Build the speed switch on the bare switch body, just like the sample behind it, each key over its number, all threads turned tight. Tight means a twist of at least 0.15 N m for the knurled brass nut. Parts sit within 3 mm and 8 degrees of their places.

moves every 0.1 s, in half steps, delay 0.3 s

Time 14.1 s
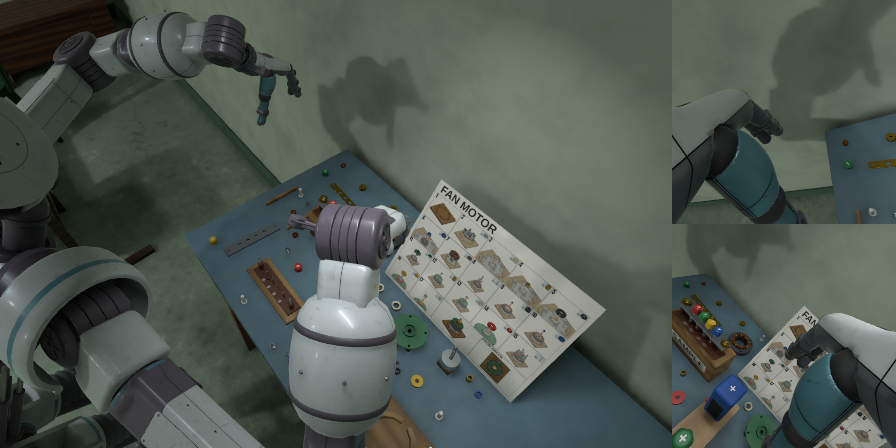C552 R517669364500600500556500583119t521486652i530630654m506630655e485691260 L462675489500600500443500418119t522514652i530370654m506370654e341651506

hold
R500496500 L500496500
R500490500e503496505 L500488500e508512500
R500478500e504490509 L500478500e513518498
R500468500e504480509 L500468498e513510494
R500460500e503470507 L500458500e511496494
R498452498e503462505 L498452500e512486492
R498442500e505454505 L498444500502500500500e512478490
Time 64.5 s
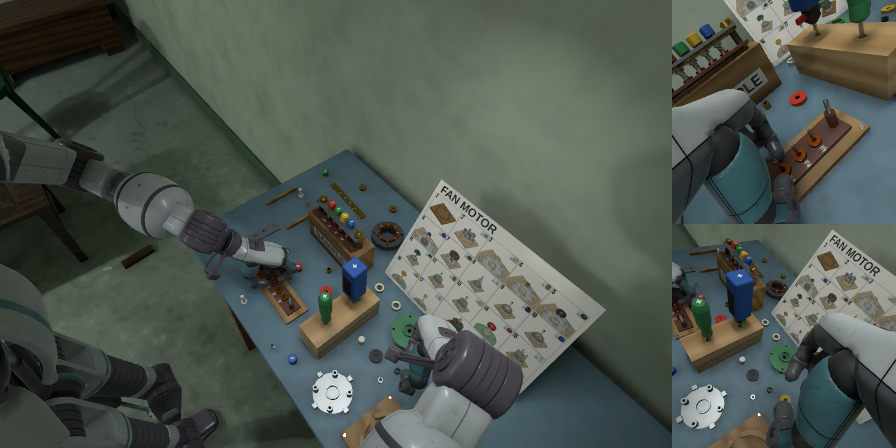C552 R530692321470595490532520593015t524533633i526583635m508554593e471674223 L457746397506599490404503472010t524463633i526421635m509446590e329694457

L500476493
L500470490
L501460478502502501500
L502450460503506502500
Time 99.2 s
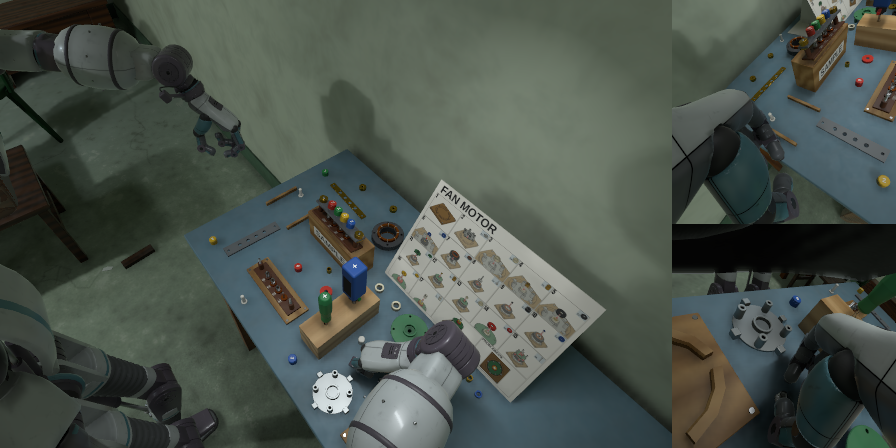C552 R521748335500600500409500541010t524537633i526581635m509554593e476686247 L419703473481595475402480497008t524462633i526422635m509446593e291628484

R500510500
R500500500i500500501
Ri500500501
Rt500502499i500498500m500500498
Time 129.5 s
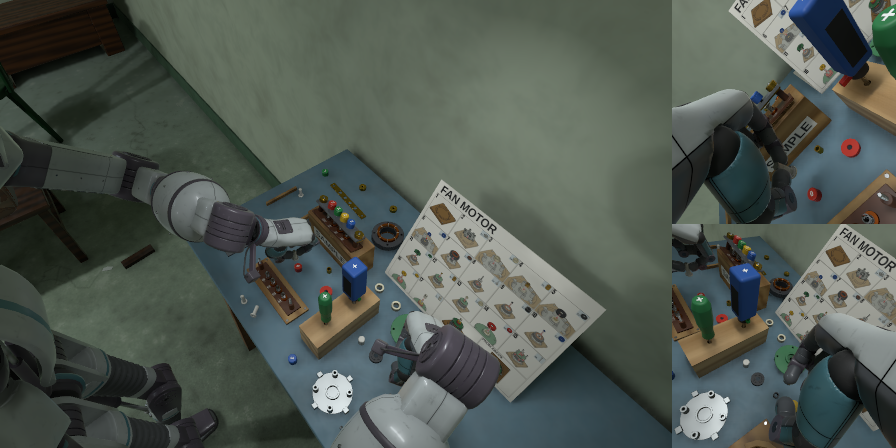C552 R527699326470595490533520592008t524538633i526578636m509554592e464689235 L471718398495597522411506454000t524457633i528431635m509446587e367698447

L489540485
L496520495500498500500
hold
L500500500
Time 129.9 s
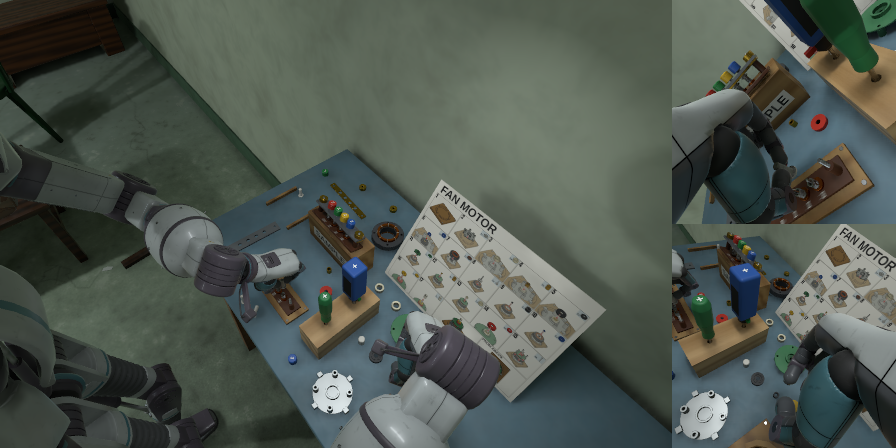C552 R527699326470595490533520592008t524538633i526578636m509554592e464689235 L464731387492597522418506443000t524457633i528431635m509446587e364706437

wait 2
L500502500
L502504501
L502506501
L502508501
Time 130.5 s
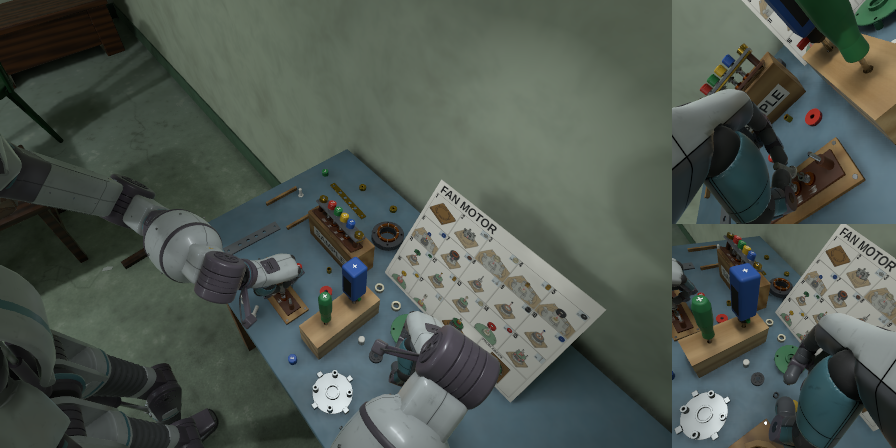C552 R527699326470595490533520592008t524538633i526578636m509554592e464689235 L463733387491597522419506442000t524457633i528431635m509446587e363707436

L500510500
L500512500
L500510500
L500510500
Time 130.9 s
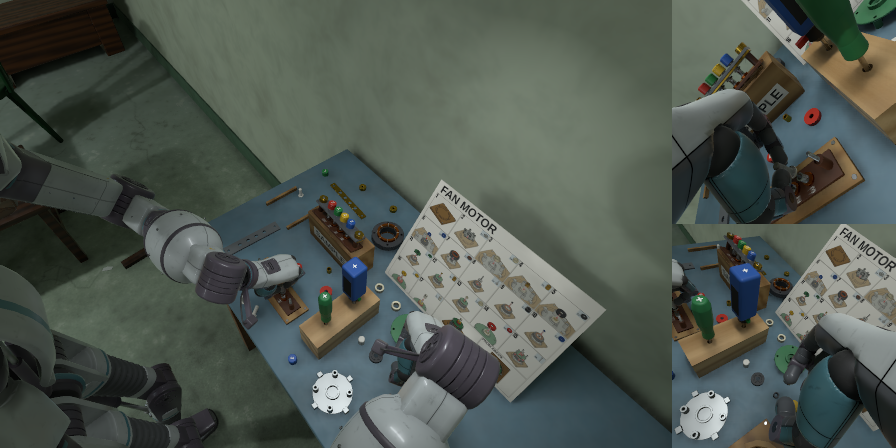C552 R527699326470595490533520592008t524538633i526578636m509554592e464689235 L464734387491597522419506442000t524457633i528431635m509446587e363707436

L500510500
L500512500e499498504
L500510500
hold
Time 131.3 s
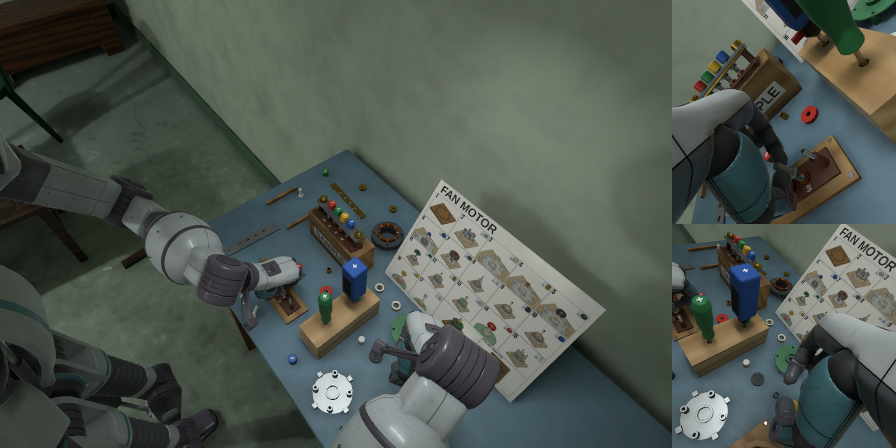C552 R527699326470595490533520592008t524538633i526578636m509554592e464689235 L464737387491597522419506442000t524457633i528431635m509446587e362707436

hold
hold
Lt501499500i500501500
Lt500501500i500501500
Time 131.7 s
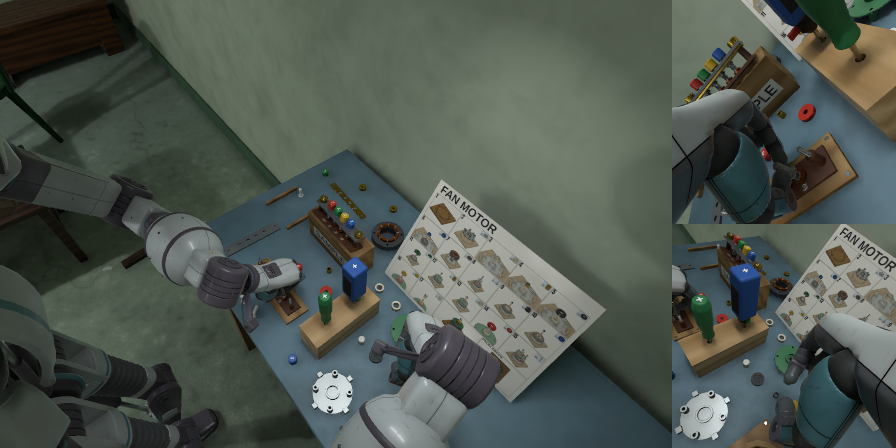C552 R527699326470595490533520592008t524538633i526578636m509554592e464689235 L464738387491597522419506442000t524457633i528431635m509446587e362707436

Li500499500
Lt500501500
Lt500501500i500498500
Lt500502500i500498500
Lt500505500i499494500
Lt500505500i499493500m500500503
